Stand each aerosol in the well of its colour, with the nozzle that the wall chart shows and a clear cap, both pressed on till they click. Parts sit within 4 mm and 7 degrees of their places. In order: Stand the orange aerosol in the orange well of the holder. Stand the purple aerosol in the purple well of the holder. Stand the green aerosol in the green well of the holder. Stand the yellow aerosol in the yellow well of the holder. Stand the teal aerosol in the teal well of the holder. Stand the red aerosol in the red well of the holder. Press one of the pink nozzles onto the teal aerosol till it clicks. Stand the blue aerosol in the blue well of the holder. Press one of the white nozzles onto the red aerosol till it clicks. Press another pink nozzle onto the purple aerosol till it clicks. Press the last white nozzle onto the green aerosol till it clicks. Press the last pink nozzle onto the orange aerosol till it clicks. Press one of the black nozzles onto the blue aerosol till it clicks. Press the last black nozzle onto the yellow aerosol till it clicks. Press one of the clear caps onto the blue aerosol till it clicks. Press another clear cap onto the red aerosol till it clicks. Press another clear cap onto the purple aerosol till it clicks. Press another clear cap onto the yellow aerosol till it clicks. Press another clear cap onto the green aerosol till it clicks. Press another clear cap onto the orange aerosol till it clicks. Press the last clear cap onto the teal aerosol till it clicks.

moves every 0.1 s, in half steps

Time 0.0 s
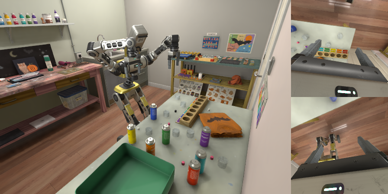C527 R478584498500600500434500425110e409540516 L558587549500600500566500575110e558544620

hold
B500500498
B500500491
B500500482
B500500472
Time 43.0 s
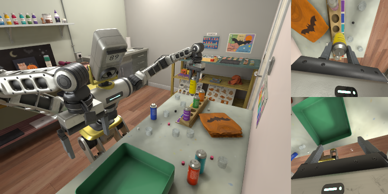C527 R458584331500600500437500422110e388540346 L585595487499600499436500577044e534572528

L581506576e514500483
L573516572
L562528562
L542546540
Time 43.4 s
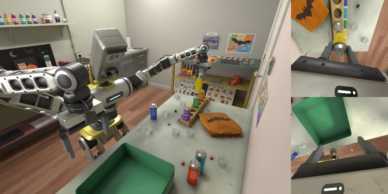C527 R458584331500600500437500422110e388540346 L600599503499600499436500577044e537572525

L520566518
L508582505
L502586502
L500572500
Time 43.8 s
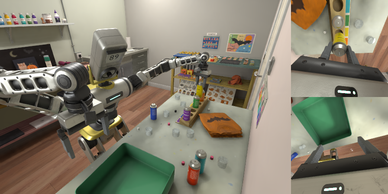C527 R458584331500600500437500422110e388540346 L602615505500600500436500577044e537579528

L500552500
L500530498
L500514500e498514504
hold
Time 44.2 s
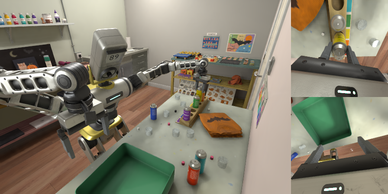C527 R458584331500600500437500422110e388540346 L602623505500600500436500577044e536583530

hold
hold
hold
L502500500
hold
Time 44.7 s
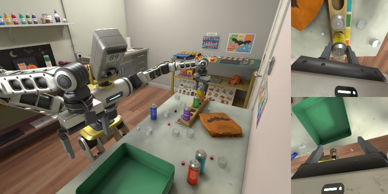C527 R458584331500600500437500422110e388540346 L602624505500600500436500577044e536583530

hold
hold
L500510498
L502524496
L502538496
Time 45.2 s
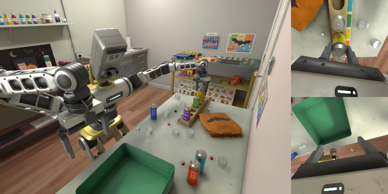C527 R458584331500600500437500422110e388540346 L603626505500600500436500577044e536584530

L500546498
L498540500
L500530500
L500514500498500498500
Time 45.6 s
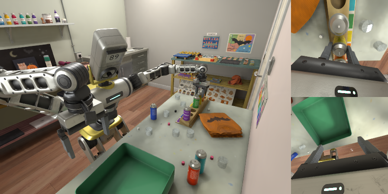C527 R458584331500600500437500422110e388540346 L603635504500600500436500577044e536586530

hold
hold
hold
L500502500500500500518
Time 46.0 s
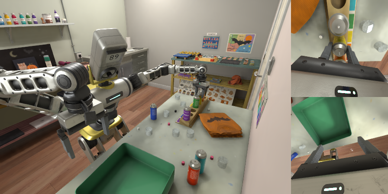C527 R458584331500600500437500422110e388540346 L603635504501600500436501577044e535586531

hold
hold
hold
L500488500
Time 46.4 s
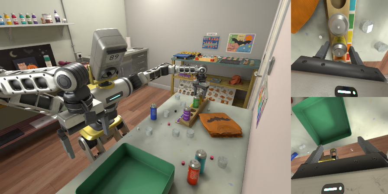C527 R458584331500600500437500422110e388540346 L603635504500600500436501577062e535587531

L500466500
L498446496
L497436488500498502500
L489436467
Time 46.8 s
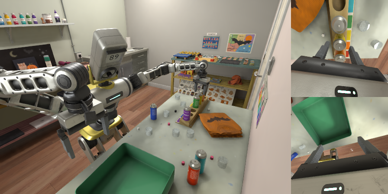C527 R458584331500600500437500422110e388540346 L602625503500600499436501576062e536584530

L480446438498496502500
L472458417498496504500
L469470407497496506500
L468480400496494504500
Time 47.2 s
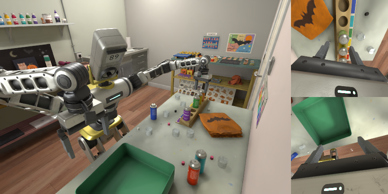C527 R458584331500600500437500422110e388540346 L597615487498600498433500575062e539579525

L468488398496494504500
L468490398495496506500e518470462
L468492398495496506500
L468494398496494504500
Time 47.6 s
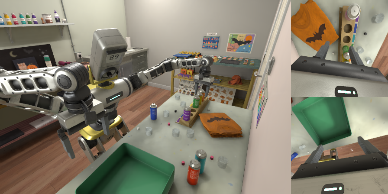C527 R458584331500600500437500422110e388540346 L591613467495600495431500572062e543574517

L468498398496494504500
L468500398496494504500
L468500398494494503500e515476445
L468502398494494503500
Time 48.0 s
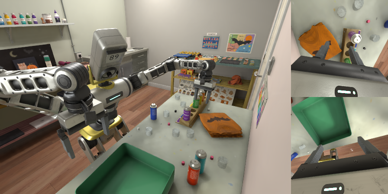C527 R458584331500600500437500422110e388540346 L583613442492599492427500569062e547569506

L468502398496496504500
L468504398496496504500
L468504398496494504500
L468506400496494504500
